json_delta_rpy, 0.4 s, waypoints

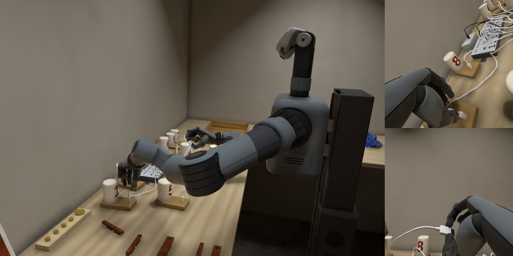R 506 -163 186, 63 63 -46, 69 -19 70, 3, tips 16 32 107, 25 57 109, 6 45 64, -14 43 56. L 627 155 96, 14 -2 -99, -82 55 -13, 25, tips 17 -26 124, 25 -68 125, 6 -67 125, -13 -40 67. Base. Camera 76 1051 607, 31 -91 -26, -94 -33 3

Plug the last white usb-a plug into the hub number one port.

{"right": {"position": {"x": 4.3, "y": 17.9, "z": -1.3}, "rotation": {"roll": -0.1, "pitch": 0.5, "yaw": -1.5}, "grip": 0.00, "thumb": {"thumb_x": 2.4, "thumb_y": 9.1, "thumb_z": -3.7}, "index": {"index_x": -0.9, "index_y": -9.3, "index_z": -6.0}, "middle": {"middle_x": 0.0, "middle_y": 0.1, "middle_z": 0.0}, "ring": {"ring_x": 0.1, "ring_y": 0.0, "ring_z": -0.1}}, "left": {"position": {"x": 0.1, "y": 0.2, "z": 19.9}, "grip": 0.35, "thumb": {"thumb_x": 0.0, "thumb_y": 5.0, "thumb_z": 0.0}, "index": {"index_x": 0.0, "index_y": -4.0, "index_z": 0.0}, "middle": {"middle_x": 0.0, "middle_y": -5.0, "middle_z": 0.0}, "ring": {"ring_x": -0.3, "ring_y": -0.6, "ring_z": -0.5}}, "base": {"forward": -0.1, "left": 0.0, "turn_left": 0.0}}
